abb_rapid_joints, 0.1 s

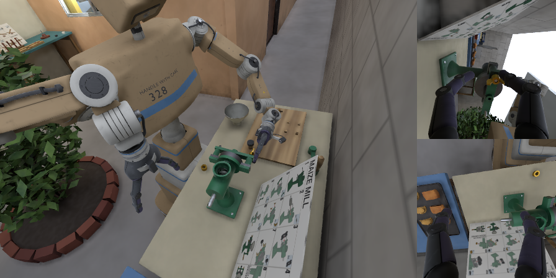R joints 134 48 -114 121 -84 28 69, 329 -319 299, 0 0 -100, 0 100 0, 126, tips 0 -74 146, 0 74 147. L joints 51 25 -95 60 17 47 -106, 462 16 142, 17 -98 1, 21 5 98, 46, tips 0 31 146, 0 -31 147. Torso joints 511. Base. Camera 656 -426 754, -48 50 -72, 81 58 -14
T_ROB_R: MoveAbsJ [134.0,47.6,-113.9,121.0,-83.6,28.4,69.0], vmax, fine, tool0;
T_ROB_R: g_MoveTo 126.1;
T_ROB_R: Set_thumb [0.0,-74.4,146.1];
T_ROB_R: Set_index [0.0,73.7,146.7];
T_ROB_L: MoveAbsJ [51.5,25.0,-94.5,60.0,16.6,46.8,-106.3], vmax, fine, tool0;
T_ROB_L: g_MoveTo 45.7;
T_ROB_L: Set_thumb [0.0,31.4,146.2];
T_ROB_L: Set_index [0.0,-30.9,146.6];
Set_torso [511.4];
Set_base [0.0,0.0,0.0];

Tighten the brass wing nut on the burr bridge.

T_ROB_R: Set_index [0.0,73.6,146.8];
T_ROB_L: MoveAbsJ [52.2,27.3,-95.3,65.3,16.6,43.7,-106.6], vmax, fine, tool0;
T_ROB_L: g_MoveTo 42.2;
T_ROB_L: Set_thumb [0.0,29.4,146.2];
T_ROB_L: Set_index [0.0,-27.9,146.6];
Set_base [0.1,0.0,0.0];
